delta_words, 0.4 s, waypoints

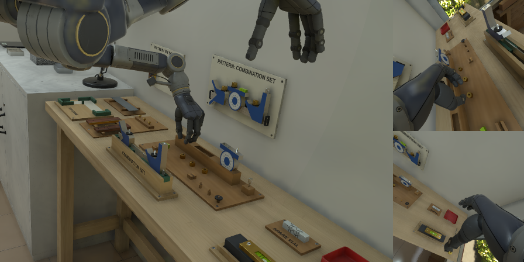R 151 92 680, 0 100 0, 83 0 56, 96, tips 15 -12 123, 21 106 124, 4 106 125, -13 107 122, -28 104 102. L 16 459 1176, 0 100 0, -64 0 76, 25, tips 15 -27 124, 24 -67 125, 6 -68 124, -10 -40 66, -21 -39 59. Base. Camera 534, 4 34 94, 99 -12 0

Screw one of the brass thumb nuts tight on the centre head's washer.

R near 1 tipaway 0 L right 1 down 21 away 5 cw 6 open 1t500501501i500500501m500501501r500500501l500500501 B500500500
